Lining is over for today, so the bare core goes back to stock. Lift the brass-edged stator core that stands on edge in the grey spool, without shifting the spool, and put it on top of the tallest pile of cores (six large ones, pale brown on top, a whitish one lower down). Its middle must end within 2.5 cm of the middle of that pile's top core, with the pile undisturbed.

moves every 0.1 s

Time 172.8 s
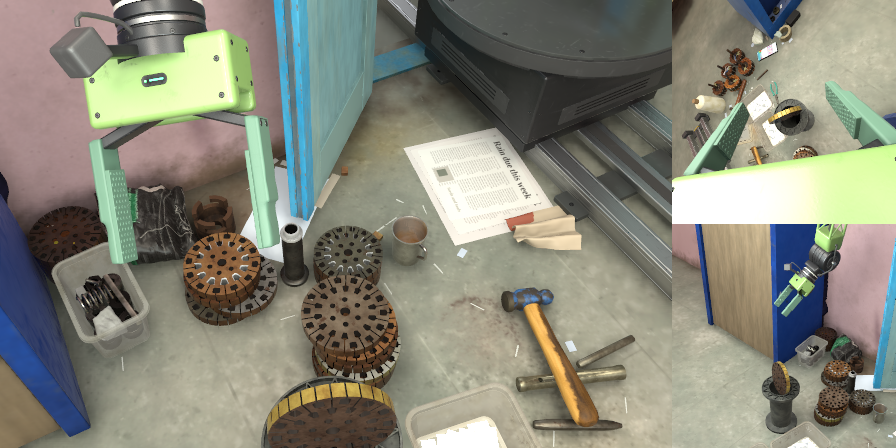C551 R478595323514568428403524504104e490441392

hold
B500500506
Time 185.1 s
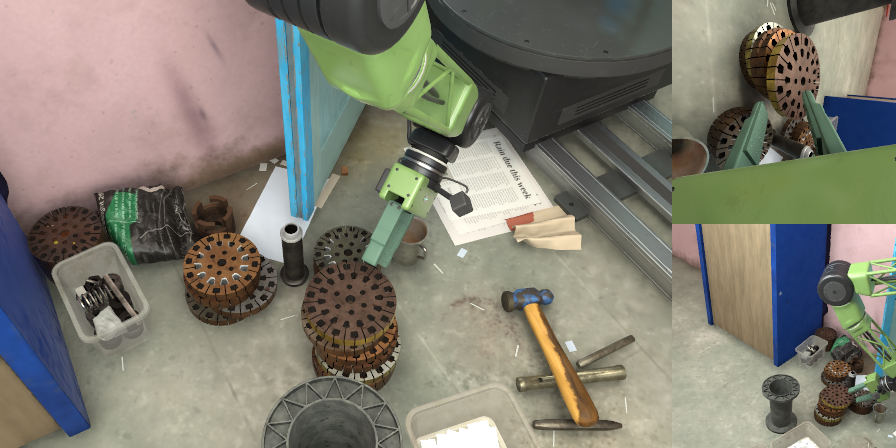C551 R517688387456562435466422448052e504560368

R510466514
R508462511500500501527
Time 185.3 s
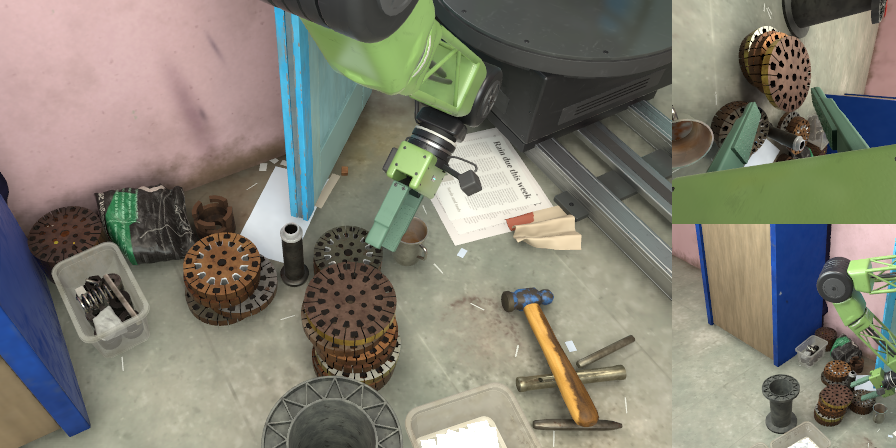C551 R519683389456562435466422448068e503557367

R505461508
R504464505499500500529
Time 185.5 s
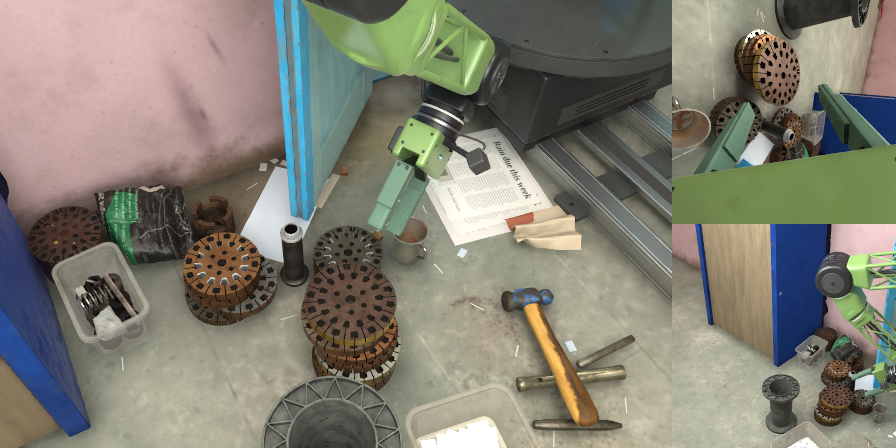C551 R520673391456562435466421448089e503552366

R502470503
R501478502
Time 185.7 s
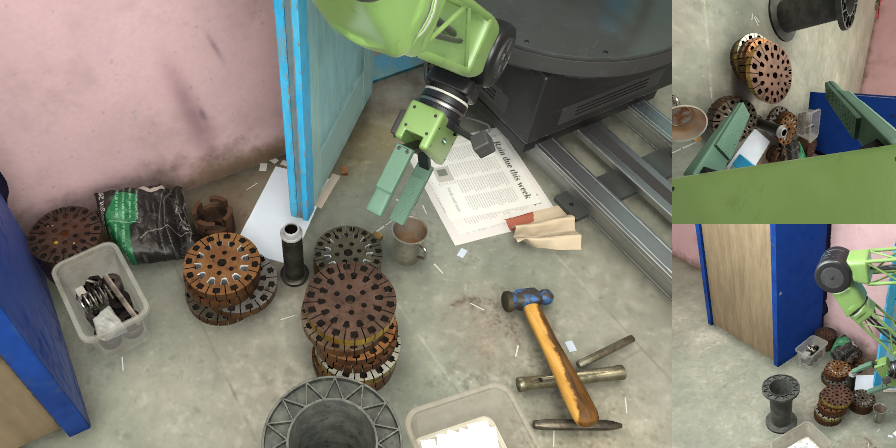C551 R520667392456562435466421449104e502548365

R500487500
hold
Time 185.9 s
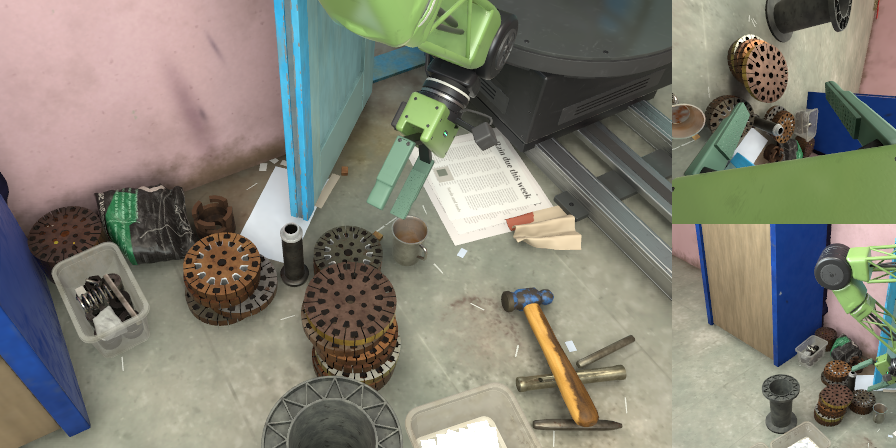C551 R520665392456562434466421449104e502545365

R500500500
hold
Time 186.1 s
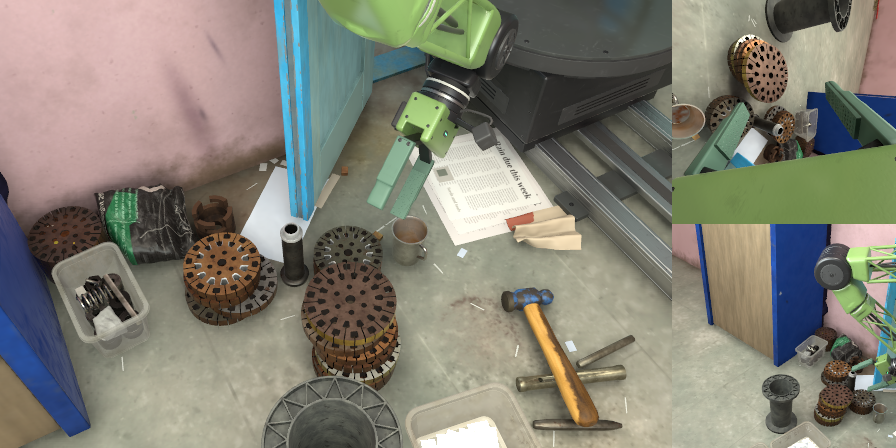C551 R520665392456561434466421449104e502545365

hold
hold
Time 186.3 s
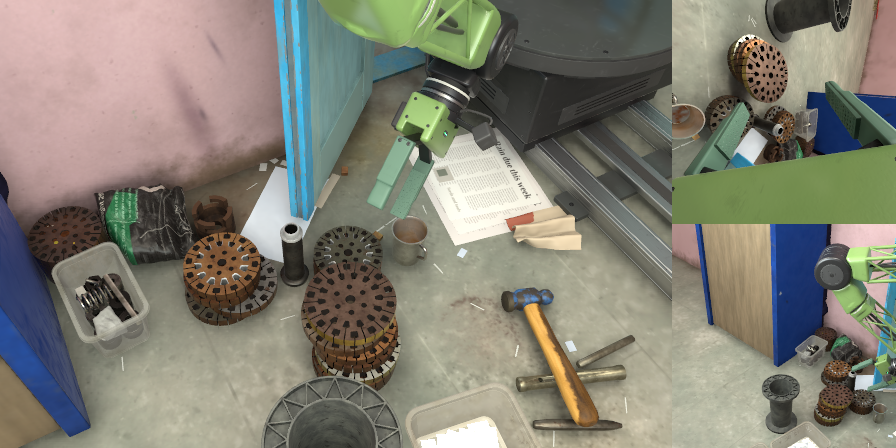C551 R520665392456561434466421449104e502545365

hold
hold
